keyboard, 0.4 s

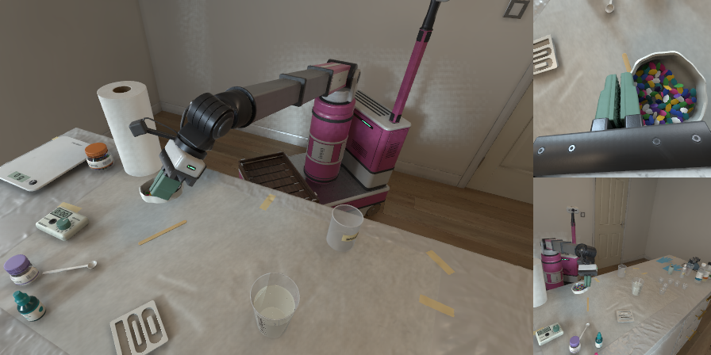R -203 403 437, -56 73 -39, -47 10 87, 3. Camera 521, 2 64 77, 100 -3 0

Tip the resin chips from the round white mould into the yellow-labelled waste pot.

> d81 r18 s24 k4 e4 l2
